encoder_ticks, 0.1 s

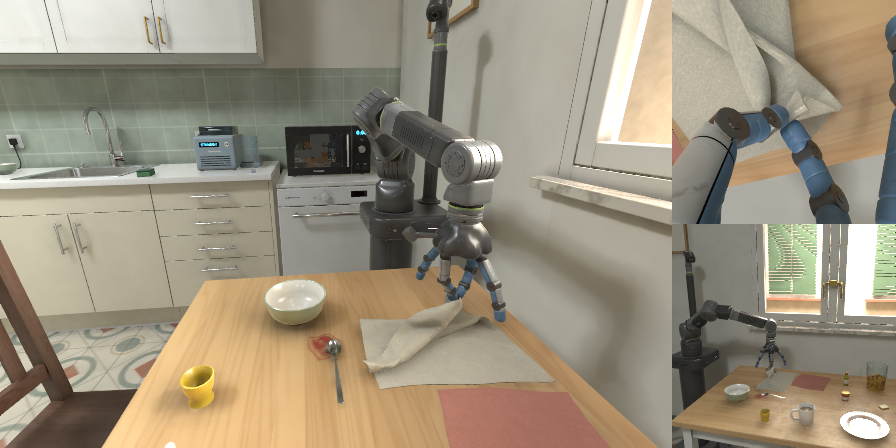R joints 34 57 53 73 135 -72 82, 612 -43 82, -1 0 -100, -46 89 0, 0, tips 0 -6 147, 91 0 145, -1 9 147, -90 0 145. Camera 1134 -324 401, -95 9 -30, 10 99 -2
2436,2691,2650,2876,3589,1229,2984,0,0,-6,147,91,0,145,-1,9,147,-90,0,145

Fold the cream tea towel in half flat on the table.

2386,2746,2668,2775,3554,1182,2791,0,0,9,138,91,0,145,0,-14,133,-90,0,145
